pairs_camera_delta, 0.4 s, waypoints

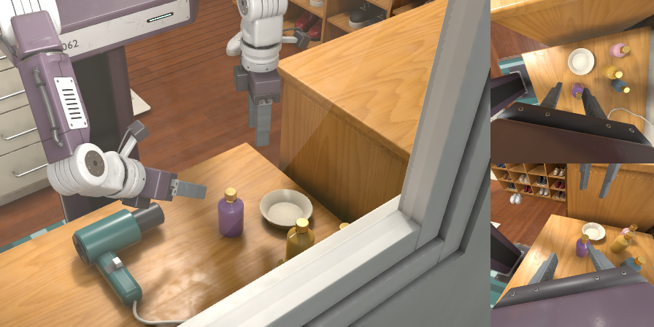R -115 44 1088, 48 13 86, 85 16 -50, 70. L 25 -63 1119, -1 76 65, 22 64 -74, 48. Camera 1666, 1 -77 -64

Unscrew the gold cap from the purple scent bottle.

R: position x=+28 y=+43 z=+47 rotation rx=+15.4 ry=+18.2 rz=+12.4 | L: position x=-44 y=+67 z=+0 rotation rx=-1.1 ry=+29.3 rz=+24.8
